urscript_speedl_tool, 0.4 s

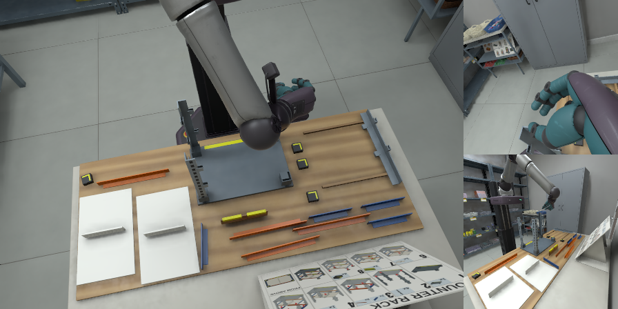R 104 652 534, -16 54 82, 99 9 13, 16, tips 15 31 125, 24 62 125, 6 62 125, -10 40 66, -22 39 60. Base. Camera 992, -5 88 47, 100 5 0

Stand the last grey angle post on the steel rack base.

speedl(in_tool([-0.001, 0.006, 0.000, 0.00, 0.00, 0.00]), a=5)
rq_move(211)
set_thumb([0.000, 0.000, 0.000])
set_index([0.000, 0.000, 0.000])
set_middle([0.000, 0.000, 0.000])
set_ring([0.000, 0.000, 0.000])
set_little([0.000, 0.000, 0.000])
set_base([0.003, 0.156, 0.005])
